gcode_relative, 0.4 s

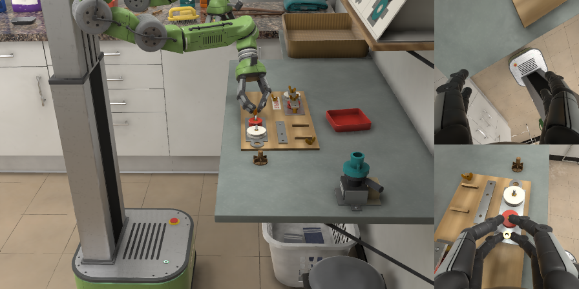R 482 -205 59, 14 -64 -76, -98 -22 0, 6, tips 18 -11 147, 18 11 147, -18 12 147, -18 -12 147. L 362 145 167, 0 -2 -100, -52 -85 2, 126, tips 18 74 147, 18 -74 147, -18 -74 147, -18 74 147. Base. Camera 458 -1664 726, -6 88 -48, 100 5 -3

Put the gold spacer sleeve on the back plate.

T1 G91 G1 X0.1 Y-0.8 Z-14.2 A0.0 B0.0 C0.0 S5.6
T1 M100 (middle) 0.0 -0.1 -1.0
T1 M100 (ring) 0.0 1.2 -0.3
